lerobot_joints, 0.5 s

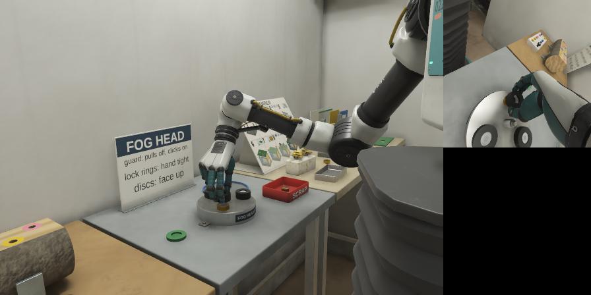R joints 19 32 95 69 -100 -65, 441 -304 935, 0 0 -100, 19 98 0, 35, tips 15 20 125, 24 69 126, 6 70 126, -10 42 56, -22 42 51. Torso joints 434. Camera 228 472 1234, 26 -94 -21, -97 -26 -3
{"j1.pos": 18.7, "j2.pos": 31.9, "j3.pos": 95.3, "j4.pos": 69.2, "j5.pos": -100.3, "j6.pos": -65.2, "grip.pos": 36, "thumb_x.pos": 14.7, "thumb_y.pos": 20.2, "thumb_z.pos": 124.5, "index_x.pos": 24.2, "index_y.pos": 69.4, "index_z.pos": 125.9, "middle_x.pos": 6.2, "middle_y.pos": 70.2, "middle_z.pos": 125.6, "ring_x.pos": -9.8, "ring_y.pos": 42.0, "ring_z.pos": 56.3, "little_x.pos": -22.0, "little_y.pos": 41.7, "little_z.pos": 51.0, "t1.pos": 433.9}

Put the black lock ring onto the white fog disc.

{"j1.pos": 18.4, "j2.pos": 31.4, "j3.pos": 95.4, "j4.pos": 68.5, "j5.pos": -100.1, "j6.pos": -65.4, "grip.pos": 20, "thumb_x.pos": 16.8, "thumb_y.pos": 39.3, "thumb_z.pos": 120.5, "index_x.pos": 22.8, "index_y.pos": 59.1, "index_z.pos": 123.6, "middle_x.pos": 5.9, "middle_y.pos": 61.6, "middle_z.pos": 123.1, "ring_x.pos": -9.9, "ring_y.pos": 42.2, "ring_z.pos": 56.2, "little_x.pos": -21.5, "little_y.pos": 41.3, "little_z.pos": 51.7, "t1.pos": 434.0}
